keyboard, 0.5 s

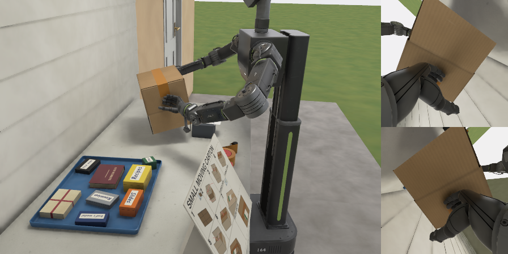R -195 519 1821, -84 -9 -54, 53 3 -84, 68, tips 12 -2 104, 17 81 105, 3 76 105, -11 81 102, -23 82 89. L -118 519 1449, -99 -9 14, -14 -4 -99, 68, tips 12 2 104, 17 -81 105, 3 -76 105, -11 -82 102, -23 -80 90. Base. Camera 746, 1 40 92, 100 -1 0

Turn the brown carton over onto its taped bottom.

R> d18 r13 s11 i6 e1 l25 z11 index 0 -1 0 middle 0 3 0 L> d12 r14 s12 i5 e1 l26 z12 index 1 -1 -1 middle 0 -5 -1
